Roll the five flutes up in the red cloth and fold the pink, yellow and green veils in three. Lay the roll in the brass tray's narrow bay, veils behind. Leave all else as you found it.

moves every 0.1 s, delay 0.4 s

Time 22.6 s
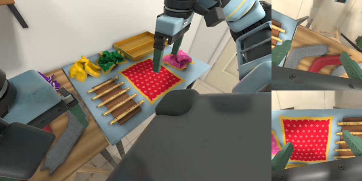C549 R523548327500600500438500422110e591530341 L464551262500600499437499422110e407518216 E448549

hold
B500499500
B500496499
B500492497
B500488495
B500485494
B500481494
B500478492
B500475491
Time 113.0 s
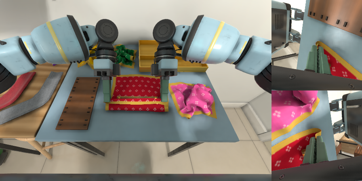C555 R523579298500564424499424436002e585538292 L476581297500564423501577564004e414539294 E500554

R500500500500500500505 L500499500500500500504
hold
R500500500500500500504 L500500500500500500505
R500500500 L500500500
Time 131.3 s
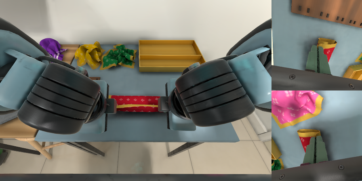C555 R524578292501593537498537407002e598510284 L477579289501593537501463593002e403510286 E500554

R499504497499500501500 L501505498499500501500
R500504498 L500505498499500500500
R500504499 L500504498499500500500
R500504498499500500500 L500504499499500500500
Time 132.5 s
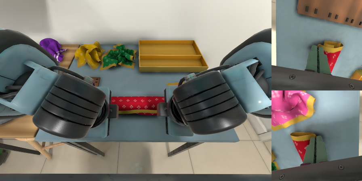C555 R523583290500594535497535406002e598513285 L477584287500594534501466594002e405513288 E500554

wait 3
R500500499498501500510 L500500500498500500510
R500500498497501500509 L500500499496500500509
R500500498495500500500 L500500498495500500500
R500500498494500500504 L500500497494500500504
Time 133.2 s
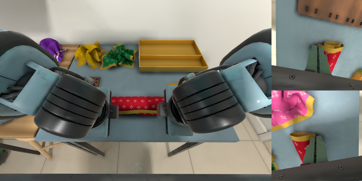C555 R523583290500594534497534406002e598513285 L477585287500594534501466594002e405513288 E500554

R500500497493500500500 L500500497493500500500
R500500497493500499506 L500500497493500500507
R500501497493500499500 L500500497493500500500e496499497
R500501496493500500500 L500501496493500500500
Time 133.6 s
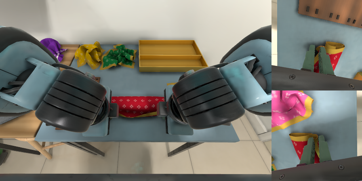C555 R523583289500595530497530405011e598513285 L477585287500595530501470595011e404514288 E500554

R500501496492500501500 L500502496492500500500
R500502496492500500505 L500502495492500500505
R500502496493500500500 L500502495493500500500
R500502495494500500500e500500500 L500502494494500500500
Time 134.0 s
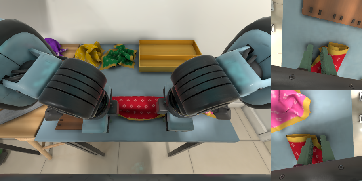C555 R523583288501598520497520402018e599514285 L477585286500598520501480598018e403514288 E500554

R500501494496500500500 L500501495495500500500
R500500494497500500500 L500500495497500500500
R500500494497500500500 L500500494498500500500
R500501494498500500500 L500500493498500500500
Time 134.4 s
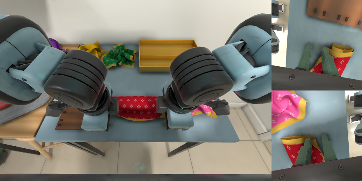C555 R523584286500600509497509400023e600516284 L477585284500600509501491600023e402516287 E500554

R500501493498500500500 L500501493498500500500
R500500493498500500500 L500501493498500500500
R500500494 L500500494
R500500494499500500500 L500499494499500500500
